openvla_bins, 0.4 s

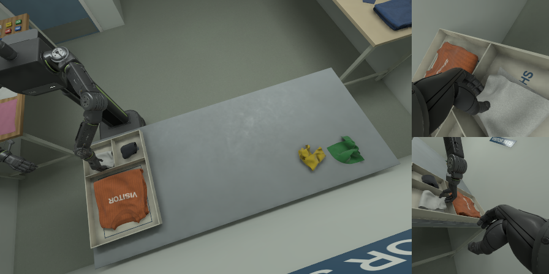R -991 165 1066, 39 48 79, 80 25 -55, 41, tips 13 12 105, 18 65 105, 4 66 106, -10 66 102, -24 67 92. L -675 174 1199, 14 6 99, -7 -100 7, 23, tips 13 -22 104, 17 -57 105, 3 -58 105, -11 -58 102, -23 -59 92. Base. Camera 1187, -7 -35 -93

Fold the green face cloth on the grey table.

128 128 128 128 128 128 130 128 128 128 128 128 128 128 128 128 128 128 128 128 128 128 129 126 115 124 129 128 71 128 128 128 128 128 128 128 129 128 128 128 128 128 128 128 128 128 128
